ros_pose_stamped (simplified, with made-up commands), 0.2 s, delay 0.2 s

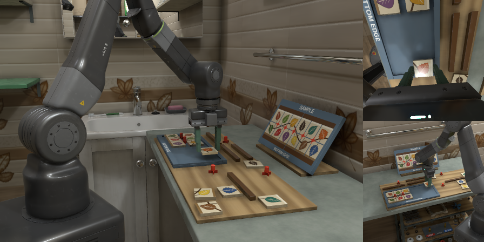R 516 -38 905, 2 -1 -100, 89 -45 2, 50. Base. Camera -188 -773 1215, 62 76 -22, 77 -63 -1
pose: {position: {x: 0.5157, y: -0.0375, z: 0.9055}, orientation: {x: 0.851, y: 0.524, z: 0.004, w: 0.008}}
gripper: {position: 0.0497}
base: {forward: 0.0000, left: 0.0000, turn_left: 0.000}

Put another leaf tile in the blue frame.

pose: {position: {x: 0.5153, y: -0.0388, z: 0.8875}, orientation: {x: 0.851, y: 0.524, z: 0.004, w: 0.008}}
gripper: {position: 0.0487}
base: {forward: -0.0001, left: -0.0001, turn_left: 0.000}
